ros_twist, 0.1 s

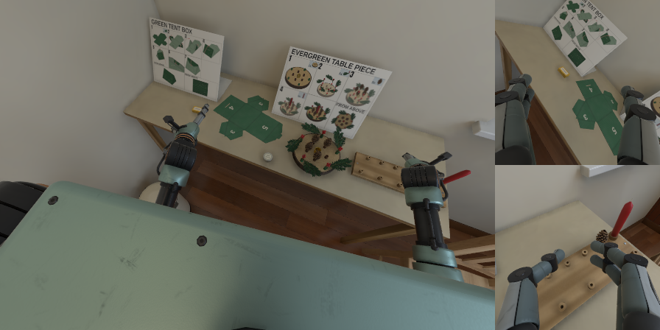R 566 -530 138, 62 -55 -56, -66 -75 0, 37, tips 0 -28 146, 12 27 147, -12 27 146. L 514 330 211, 86 34 -38, 49 -73 47, 126, tips 0 75 145, 12 -74 147, -12 -74 147. Base. Camera 114 14 735, 45 11 -89, 24 -97 0

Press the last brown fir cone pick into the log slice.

right_twist: {linear: {x: -0.003, y: -0.156, z: -0.015}, angular: {x: 0.02, y: -0.01, z: -0.34}}
right_gripper: {position: 0.037}
right_thumb: {thumb_x: 0.000, thumb_y: 0.000, thumb_z: 0.000}
right_index: {index_x: 0.000, index_y: 0.000, index_z: 0.000}
right_middle: {middle_x: 0.000, middle_y: 0.000, middle_z: 0.000}
left_twist: {linear: {x: 0.000, y: 0.000, z: 0.000}, angular: {x: 0.00, y: 0.00, z: 0.00}}
left_gripper: {position: 0.126}
left_thumb: {thumb_x: 0.000, thumb_y: 0.000, thumb_z: 0.000}
left_index: {index_x: 0.000, index_y: 0.000, index_z: 0.000}
left_middle: {middle_x: 0.000, middle_y: 0.000, middle_z: 0.000}
cmd_vel: {linear: {x: 0.000, y: 0.000}, angular: {z: 0.00}}
